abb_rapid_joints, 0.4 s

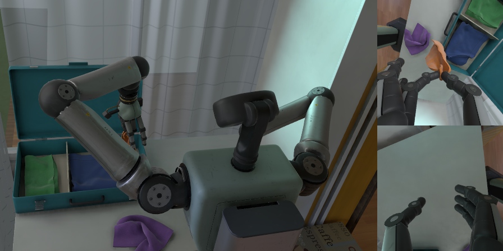R joints 109 37 -125 136 -75 -11 15, 379 -238 164, 10 -20 -97, -98 16 -14, 59, tips 0 -39 145, 23 38 147, 0 38 146, -23 38 147. L joints 151 47 -126 120 -77 35 -3, 453 254 431, 9 -3 -100, 93 36 7, 1, tips 0 11 143, 23 -78 145, 0 -8 144, -23 -77 145. Torso joints 785. Base. Camera -670 447 1320, 76 -28 -59, -26 -96 13
T_ROB_R: MoveAbsJ [109.0,37.5,-125.2,136.3,-74.9,-11.1,14.7], vmax, fine, tool0;
T_ROB_R: g_MoveTo 59.3;
T_ROB_R: Set_thumb [0.0,-39.4,145.0];
T_ROB_R: Set_index [23.0,37.9,146.7];
T_ROB_R: Set_middle [0.0,37.7,146.5];
T_ROB_R: Set_ring [-23.0,37.6,146.7];
T_ROB_L: MoveAbsJ [150.7,46.6,-126.2,120.1,-77.1,35.0,-2.5], vmax, fine, tool0;
T_ROB_L: g_MoveTo 0.6;
T_ROB_L: Set_thumb [0.0,10.7,142.7];
T_ROB_L: Set_index [23.0,-77.7,144.9];
T_ROB_L: Set_middle [0.0,-7.6,144.0];
T_ROB_L: Set_ring [-23.0,-77.0,144.7];
Set_torso [785.0];
Set_base [0.0,0.0,0.0];

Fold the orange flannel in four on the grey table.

T_ROB_R: g_MoveTo 60.2;
T_ROB_R: Set_thumb [0.0,-39.8,145.0];
T_ROB_R: Set_index [23.0,38.2,146.7];
T_ROB_R: Set_middle [0.0,38.5,146.5];
T_ROB_R: Set_ring [-23.0,38.4,146.8];
T_ROB_L: MoveAbsJ [148.4,41.1,-123.3,118.5,-72.6,36.3,-1.8], vmax, fine, tool0;
T_ROB_L: g_MoveTo 0.0;
T_ROB_L: Set_thumb [0.0,-11.8,129.9];
T_ROB_L: Set_index [23.0,-78.0,144.8];
T_ROB_L: Set_middle [0.0,25.3,122.0];
T_ROB_L: Set_ring [-23.0,-77.9,144.6];
Set_base [-0.2,0.0,0.0];
